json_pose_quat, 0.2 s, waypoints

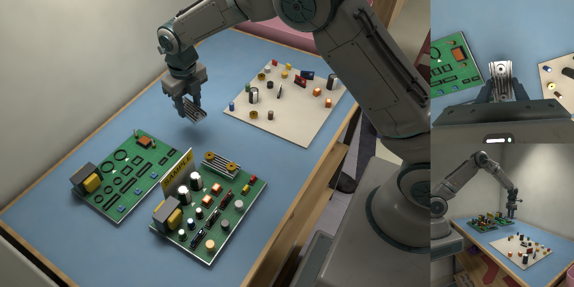R 635 -24 114, 0 0 -100, -27 -96 0, 43. Base. Camera 164 503 774, 39 -52 -76, -84 -54 -6
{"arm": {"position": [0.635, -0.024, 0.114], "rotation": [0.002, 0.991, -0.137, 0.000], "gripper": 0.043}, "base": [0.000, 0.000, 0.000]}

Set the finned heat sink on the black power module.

{"arm": {"position": [0.674, 0.019, 0.109], "rotation": [0.002, 0.996, -0.094, 0.000], "gripper": 0.033}}
